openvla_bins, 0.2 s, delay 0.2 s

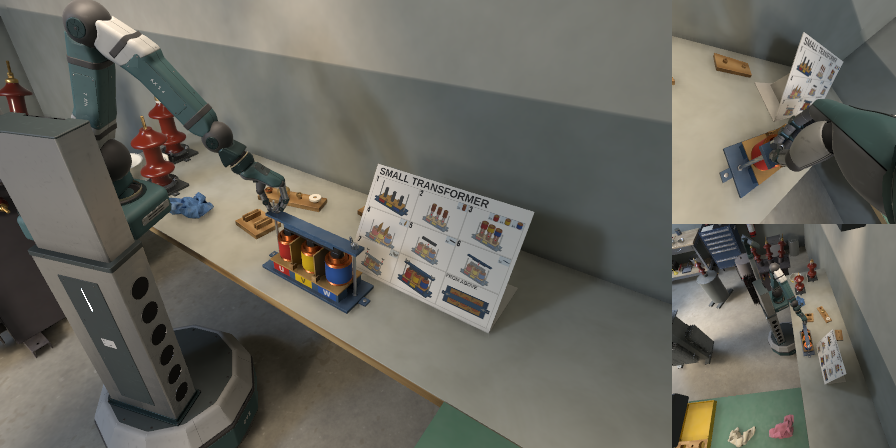R -169 -48 1188, 4 82 57, 99 4 -13, 8, tips 16 35 124, 22 57 125, 4 58 125. Base. Camera 814, -4 -82 -57

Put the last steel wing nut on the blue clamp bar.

128 128 128 128 130 129 24 128 122 130 129 132 129 128 132 129 128 128 128
